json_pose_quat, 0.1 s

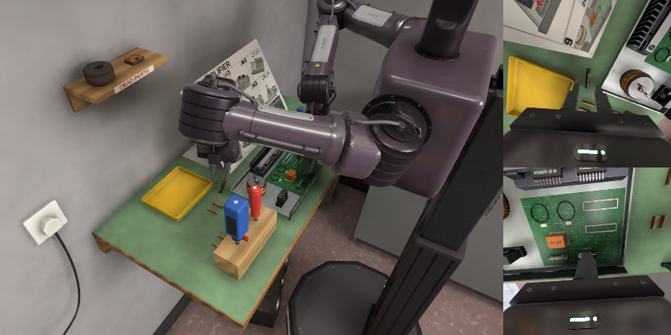R 290 -52 31, 0 0 -100, -1 -100 0, 0. L 498 133 64, 0 0 -100, -96 -29 0, 30. Base. Camera 33 731 804, 37 -62 -69, -86 -51 -1
{"right": {"position": [0.290, -0.052, 0.031], "rotation": [0.001, 1.000, -0.005, -0.001], "gripper": 0.000}, "left": {"position": [0.498, 0.133, 0.064], "rotation": [0.001, 0.804, -0.595, 0.000], "gripper": 0.030}, "base": [0.000, 0.000, 0.000]}

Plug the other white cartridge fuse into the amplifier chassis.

{"left": {"position": [0.498, 0.133, 0.065], "rotation": [0.000, 0.804, -0.595, 0.000]}}
